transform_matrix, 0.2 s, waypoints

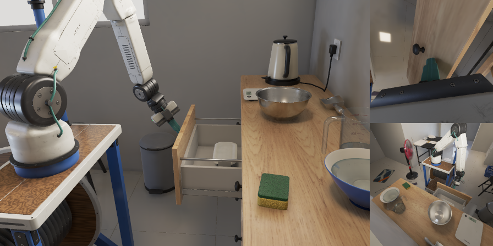R 529 408 160, 56 0 -83, 72 50 49, 0. Camera 764 -698 663, -17 91 -38, 98 16 -5
matrix: -0.414 0.717 0.561 0.529 0.866 0.499 0.001 0.408 -0.280 0.486 -0.828 0.160; gripper: 0.000

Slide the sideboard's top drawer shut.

matrix: -0.409 0.710 0.573 0.578 0.867 0.499 0.002 0.408 -0.285 0.498 -0.819 0.160
